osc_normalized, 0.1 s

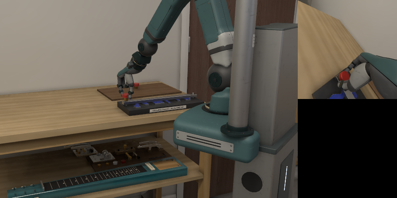R 523 -66 71, 0 0 -100, 98 -17 0, 20, tips 17 21 125, 15 67 125, 6 44 69. Base. Camera -416 1090 454, 56 -79 -26, -81 -58 1

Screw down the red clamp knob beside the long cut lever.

[0.000, 0.000, 0.000, 0.000, 0.000, 0.000, 0.55, -0.043, 0.010, 0.000, 0.039, -0.007, 0.000, 0.000, 0.000, 0.000, 0.000, 0.000, 0.000]
